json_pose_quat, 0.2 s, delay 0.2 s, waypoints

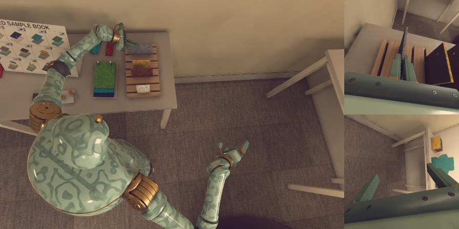R 478 -488 204, 82 -21 -53, 46 -30 84, 110. L 656 285 119, 55 -62 -56, -75 -66 0, 6. Base. Camera 166 -213 1102, 27 8 -96, 59 -80 10
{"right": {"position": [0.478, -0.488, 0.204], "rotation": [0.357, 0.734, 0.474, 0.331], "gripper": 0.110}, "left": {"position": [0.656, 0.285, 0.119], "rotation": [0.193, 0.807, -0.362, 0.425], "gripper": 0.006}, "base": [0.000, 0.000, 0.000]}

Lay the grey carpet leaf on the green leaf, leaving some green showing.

{"right": {"position": [0.478, -0.489, 0.205], "rotation": [0.355, 0.735, 0.473, 0.332]}, "left": {"position": [0.641, 0.297, 0.152], "rotation": [0.193, 0.807, -0.359, 0.427], "gripper": 0.000}}
